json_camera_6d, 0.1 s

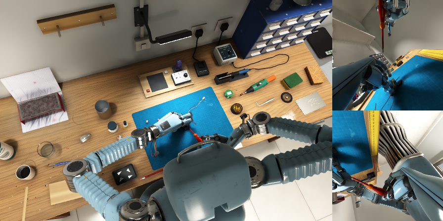R 145 126 1010, -93 -35 -8, -36 91 22, 15, tips 17 72 126, 25 103 127, 7 103 127, -10 65 57, -22 62 51. L 83 64 1222, 34 10 94, -80 56 23, 41, tips 16 -60 129, 25 -118 127, 7 -118 127, -10 -63 71, -21 -60 62. Camera 1187, 8 -36 -93
{"right": {"position": [0.145, 0.126, 1.010], "rotation": [0.000, -0.236, 0.972, -0.359, 0.907, 0.221], "gripper": 0.015, "thumb": [0.017, 0.072, 0.126], "index": [0.025, 0.103, 0.127], "middle": [0.007, 0.103, 0.127], "ring": [-0.010, 0.065, 0.057], "little": [-0.022, 0.062, 0.051]}, "left": {"position": [0.083, 0.064, 1.222], "rotation": [0.504, 0.822, -0.267, -0.796, 0.562, 0.227], "gripper": 0.041, "thumb": [0.016, -0.060, 0.129], "index": [0.025, -0.118, 0.127], "middle": [0.007, -0.118, 0.127], "ring": [-0.010, -0.063, 0.071], "little": [-0.021, -0.060, 0.062]}}

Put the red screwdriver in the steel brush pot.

{"right": {"position": [0.144, 0.126, 1.010], "rotation": [0.001, -0.236, 0.972, -0.359, 0.907, 0.221], "gripper": 0.001, "thumb": [0.018, 0.086, 0.121], "index": [0.023, 0.093, 0.124], "middle": [0.006, 0.095, 0.124], "ring": [-0.010, 0.065, 0.057], "little": [-0.021, 0.062, 0.051]}, "left": {"position": [0.082, 0.065, 1.223], "rotation": [0.504, 0.821, -0.267, -0.796, 0.562, 0.226], "gripper": 0.037, "thumb": [0.017, -0.061, 0.125], "index": [0.025, -0.117, 0.127], "middle": [0.007, -0.117, 0.127], "ring": [-0.010, -0.063, 0.072], "little": [-0.020, -0.060, 0.062]}}
